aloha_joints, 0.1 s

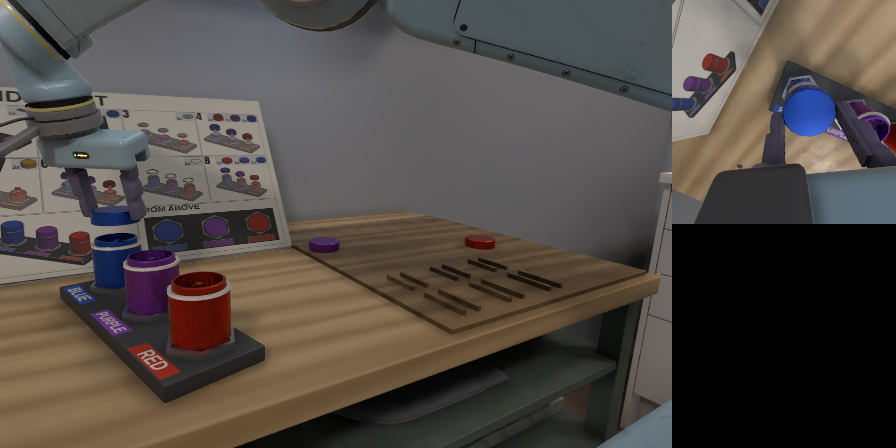R joints -51 68 -42 41 -2 88 44, 647 408 112, 21 -18 -96, -66 -75 0, 50. Torso joints 504. Base. Camera 73 430 206, 83 -51 -21, -52 -85 2
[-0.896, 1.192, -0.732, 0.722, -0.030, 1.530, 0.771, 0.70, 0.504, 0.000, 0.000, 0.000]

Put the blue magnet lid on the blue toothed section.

[-0.896, 1.193, -0.731, 0.726, -0.027, 1.524, 0.772, 0.57, 0.504, 0.000, 0.000, 0.000]
